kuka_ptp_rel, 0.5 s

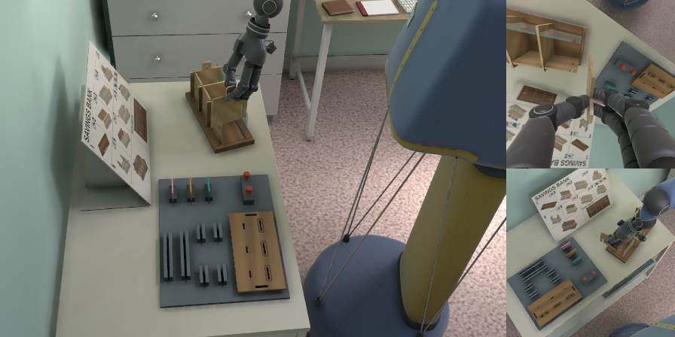R joints 92 35 -95 135 -71 -20 61, 587 -6 1045, 27 30 -92, -60 79 8, 0, tips 0 -11 175, 15 9 177, -15 9 178. Torso joints 788. Camera 466 1281 2110, 3 -69 -73, -99 -10 6

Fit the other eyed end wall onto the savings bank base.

PTP_REL {A1 4.64, A2 2.40, A3 -6.27, A4 1.75, A5 1.20, A6 0.09, A7 5.32}
SET_torso({t1 -1.8})
